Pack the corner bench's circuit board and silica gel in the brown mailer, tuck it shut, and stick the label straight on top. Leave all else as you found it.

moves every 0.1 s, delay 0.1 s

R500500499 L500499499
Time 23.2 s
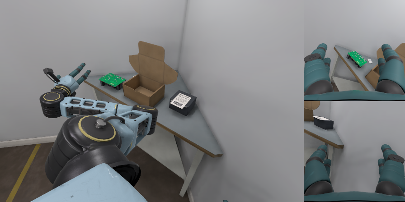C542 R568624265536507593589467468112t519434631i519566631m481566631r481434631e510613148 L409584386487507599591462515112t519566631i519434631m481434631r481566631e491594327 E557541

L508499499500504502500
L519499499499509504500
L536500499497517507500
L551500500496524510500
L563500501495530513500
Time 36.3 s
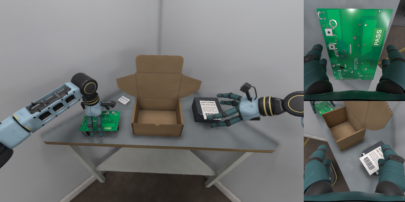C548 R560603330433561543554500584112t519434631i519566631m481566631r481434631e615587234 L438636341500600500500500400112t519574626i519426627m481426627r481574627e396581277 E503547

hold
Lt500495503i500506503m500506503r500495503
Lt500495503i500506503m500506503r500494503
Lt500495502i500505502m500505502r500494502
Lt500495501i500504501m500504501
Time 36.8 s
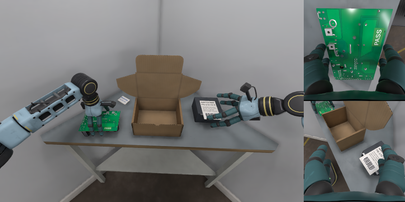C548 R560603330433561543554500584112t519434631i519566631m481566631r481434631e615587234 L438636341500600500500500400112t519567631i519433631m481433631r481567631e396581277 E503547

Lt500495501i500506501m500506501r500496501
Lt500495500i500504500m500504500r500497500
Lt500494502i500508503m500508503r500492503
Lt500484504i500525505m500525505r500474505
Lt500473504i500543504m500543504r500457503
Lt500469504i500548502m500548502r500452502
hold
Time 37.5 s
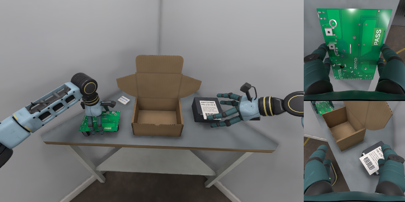C548 R560603330433561543554500584112t519434631i519566631m481566631r481434631e615587234 L438636341500600500500500400108t519561632i519437631m481437631r481561632e396581277 E503547

Li500548502m500548502
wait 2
L500490499
L500479499
L502468500
L505461500
L511453502500502500500
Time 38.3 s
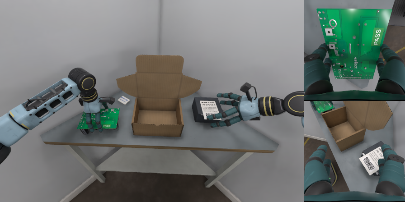C548 R561603330433561543554500584112t519434631i519566631m481566631r481434631e615587233 L439627341500600500501500400107t519561632i519437631m481437632r481561632e396579278 E503547

L518449504500503500500
L525448505500504500500e516482522
L532451505500503500500e518476524
L542460503500503500500e521470526
L551470501e526471526
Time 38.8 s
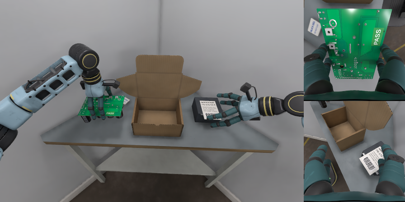C548 R560603330434561543554500584112t519434631i519566631m481566631r481434631e615587234 L450607343500600500496500400107t519561632i519437631m481438632r481561632e402570286 E503547

L558482499e533478525
L562491498e539487523
L563497498e544495520
L564499497e547499517
L563500497e549499514
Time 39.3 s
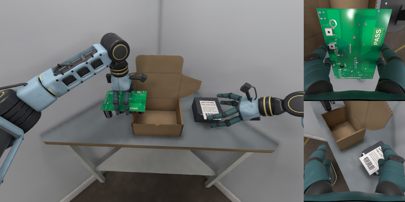C548 R560603330434561543554500584112t519434631i519566631m481566631r481434631e615587233 L477603343499600499495499400107t519561632i519437631m481438632r481561632e418564296 E503547

L560501497e549498511
L555503499e548496508
L549505501e545495505
L539506501
L529505501
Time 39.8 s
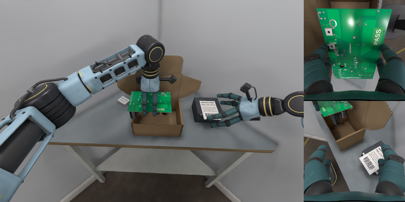C548 R560604330433561543554500584112t519434631i519566631m481566631r481434631e614587233 L500605343499600499495499400107t519561632i519437631m481438632r481561632e438563299 E503547

L516503500
L506500500
hold
hold
hold
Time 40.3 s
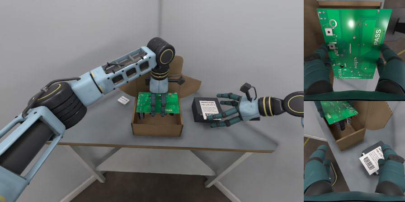C548 R560603330433561543554500584112t519434631i519566631m481566631r481434631e614587233 L504607343500600500495500400107t519561632i519437631m481438632r481561632e442563299 E503547

Lr500455502
hold
hold
L498498498
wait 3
L501507502
L502516504
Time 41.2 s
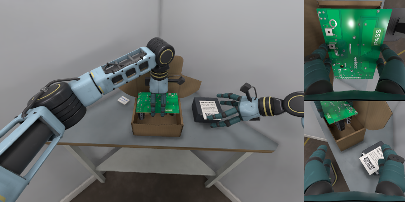C548 R560603330433561543554500584112t519434631i519566631m481566631r481434631e614587233 L504607343500600500495500400107t519561632i519437632m481438632r481561632e442563299 E503547

L503523506
L502525506
L501524505
L500523502
L499523500
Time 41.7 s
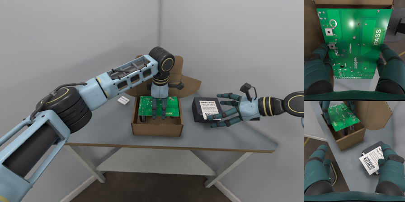C548 R560604330433561543554500584112t519434631i519566631m481566631r481434631e614587233 L506617346500600499495499400107t519561632i519437632m481438632r481561632e446567298 E503547

L499524499
L499525499
L499524499
L499521499
L499517498
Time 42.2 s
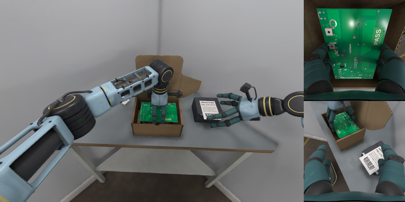C548 R560604330433561543554500584112t519434631i519566631m481566631r481434631e614587233 L506629346500600500495500400107t519561632i519437632m481438632r481561632e447572297 E503547

L499513498
L499512498t500478504i500536504m500536504r500466504
Lt500493502i500512503m500512503r500489503
Lt500501500i500499500m500499500r500501500
L498499499t500503500i500497499m500497499r500503499
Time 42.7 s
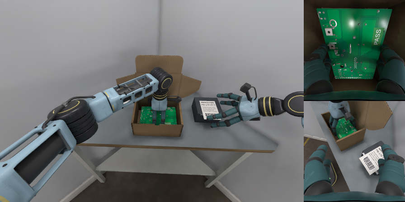C548 R560603330433561543554500584112t519434631i519566631m481566631r481434631e614587233 L506635346500600500495500400109t519562631i519437631m481437631r481563632e448574296 E503547

Lt500503500i500496499m500496499r500503499
hold
hold
Lt500501499i500500501m500500501
Li500500501m500500501
Li500499500m500500501
Lt500501500i500500499m500500499
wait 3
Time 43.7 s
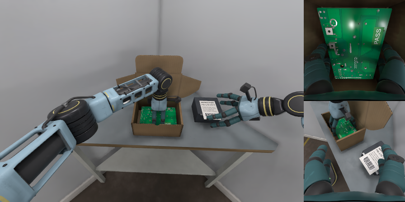C548 R560604330433561543554500584112t519434631i519566631m481566631r481434631e614587234 L506635347500600500495500400112t519567630i519434631m481434631r481566631e448574296 E503547

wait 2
L499489499
L499478499
L499468499
L499465498i500499500m500499500e497483506
L498464497
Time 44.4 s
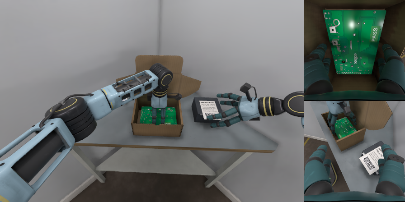C548 R560603330433561543554500584112t519434631i519566631m481566631r481434631e614587234 L506629347500600500495500400112t519567631i519434630m481434630r481566631e447572297 E503547

L497463495r500501500
L491461487
L483459480500499499500r500501500
L469461475500496494500
L456466475501492488500t500501500r500501500
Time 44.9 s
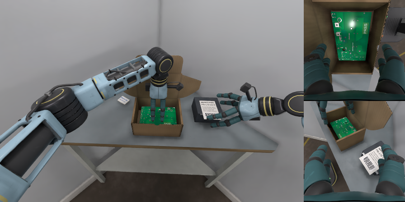C548 R560603330433561543554500584112t519434631i519566631m481566631r481434631e614587234 L503612343501600501495501400112t519567631i519433630m481433630r481567631e440566299 E503547

L444476479501488481500
L437484484502484476500
L435491488502483473500e414517455
R498500500 L436495491503483472500t500497501r500497501e418512444
R494507505501499501500 L440501495504484471500t500498501i500501501m500501501r500498501
